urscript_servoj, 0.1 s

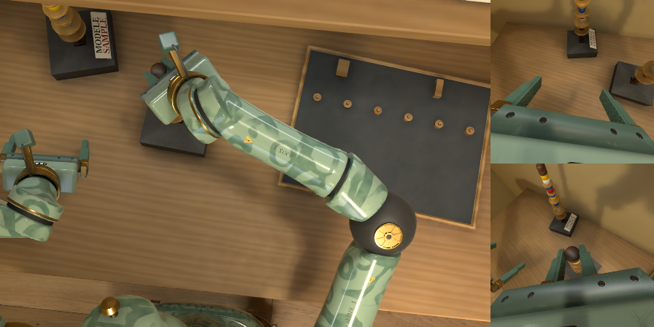R joints 138 18 -90 84 -100 70 6, 628 52 309, 48 52 -71, 74 -68 1, 25. L joints 149 54 -103 138 118 -117 118, 504 248 218, 64 24 -73, 8 -97 -24, 110. Torso joints 146. Base. Camera 323 -120 1154, 19 2 -98, 10 -100 0
servoj([2.4089, 0.3066, -1.5762, 1.4735, -1.7521, 1.2188, 0.1006]) # right
rq_move(196) # right
servoj([2.6034, 0.9501, -1.7890, 2.4070, 2.0529, -2.0429, 2.0581]) # left
rq_move(0) # left
set_torso([0.146])
set_base([0.000, 0.000, 0.0000])

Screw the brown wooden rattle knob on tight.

servoj([2.5523, 0.1873, -1.7079, 1.5017, -1.9666, 1.3529, 0.6398]) # right
rq_move(210) # right
set_base([0.000, 0.000, -0.0002])
